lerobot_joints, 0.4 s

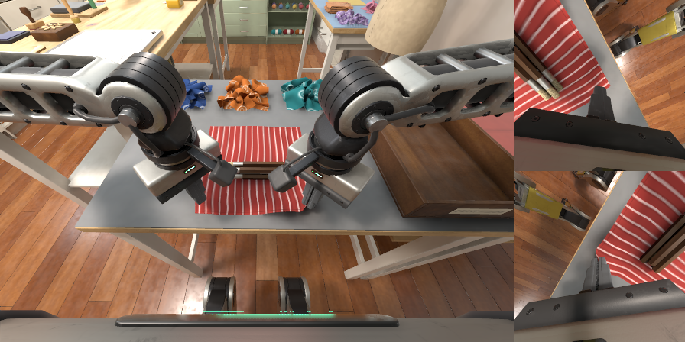R joints 98 37 -96 134 -85 85 -39, 281 -101 36, -1 -1 -100, 70 71 -1, 2. L joints 93 40 -91 134 -87 90 -41, 289 112 37, 0 0 -100, -71 71 0, 0. Torso joints 282. Base. Head 0 53. Camera 114 0 347, 61 0 -80, 0 -100 0
{"right_j1.pos": 98.2, "right_j2.pos": 37.3, "right_j3.pos": -95.9, "right_j4.pos": 134.4, "right_j5.pos": -85.3, "right_j6.pos": 85.2, "right_j7.pos": -38.9, "right_grip.pos": 2, "left_j1.pos": 93.0, "left_j2.pos": 40.4, "left_j3.pos": -90.6, "left_j4.pos": 134.3, "left_j5.pos": -87.4, "left_j6.pos": 89.5, "left_j7.pos": -40.9, "left_grip.pos": 0, "t1.pos": 281.8, "forward.pos": 0.0, "left.pos": 0.0, "turn_left.pos": 0.0, "pan.pos": 0.1, "tilt.pos": 52.7}

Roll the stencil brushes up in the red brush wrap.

{"right_j1.pos": 98.2, "right_j2.pos": 37.3, "right_j3.pos": -95.9, "right_j4.pos": 134.4, "right_j5.pos": -85.3, "right_j6.pos": 85.2, "right_j7.pos": -39.0, "right_grip.pos": 0, "left_j1.pos": 92.5, "left_j2.pos": 39.3, "left_j3.pos": -90.1, "left_j4.pos": 134.4, "left_j5.pos": -87.5, "left_j6.pos": 89.6, "left_j7.pos": -51.6, "left_grip.pos": 20, "t1.pos": 281.8, "forward.pos": 0.0, "left.pos": 0.0, "turn_left.pos": 0.0, "pan.pos": 0.0, "tilt.pos": 52.7}
